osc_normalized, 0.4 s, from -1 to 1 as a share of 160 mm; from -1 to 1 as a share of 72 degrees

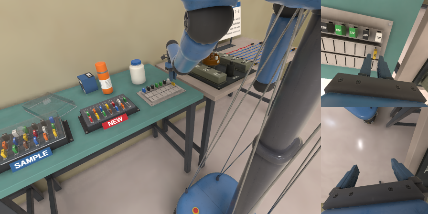R 211 -555 48, 0 0 -100, 97 24 0, 94. L 607 -75 75, 0 0 -100, -1 -100 0, 21. Base. Camera -234 568 614, 68 -42 -60, -56 -82 -6

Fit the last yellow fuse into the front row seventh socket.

[0.000, 0.000, 0.000, 0.000, 0.000, 0.000, -1.00, 0.001, -0.003, -0.137, 0.000, 0.000, 0.000, 0.54, 0.000, 0.000, 0.000]
